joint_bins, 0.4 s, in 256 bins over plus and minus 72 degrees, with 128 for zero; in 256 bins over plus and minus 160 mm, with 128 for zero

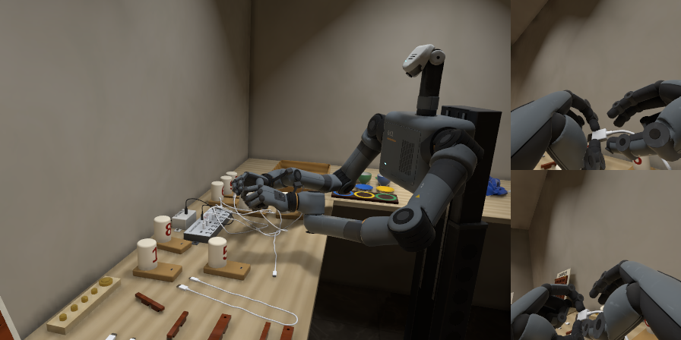R joints 15 26 -24 107 54 -16 27, 638 -33 197, 33 87 -36, 82 -8 57, 34, tips 17 21 123, 26 72 125, 6 72 125, -13 40 67. L joints 44 38 -72 96 -44 -65 139, 650 3 179, 80 -37 -47, -60 -41 -69, 3, tips 16 -32 107, 25 -58 109, 6 -45 64, -14 -43 56. Torso joints 694. Base. Camera 826 1158 607, -17 -95 -26, -99 17 3

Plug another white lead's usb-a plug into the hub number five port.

123 111 136 130 109 112 141 75 128 130 128 128 125 127 128 127 128 128 128 128 128 128 128 128 128 128 128 0 128 128 128 128 128 128 128 128 128 128 128 128 128 128 128 128
